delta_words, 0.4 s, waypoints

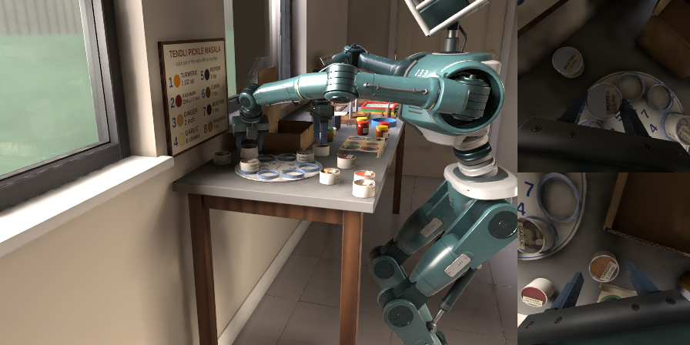R 208 368 1568, -1 100 -1, -18 0 98, 76. L -41 364 1439, -8 87 49, 99 0 16, 57. Base. Camera 431, -1 30 95, 100 3 0

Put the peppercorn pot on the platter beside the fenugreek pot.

R down 25 near 1 tipaway 0 L down 21 near 2 tipaway 0 close 5 B500500500
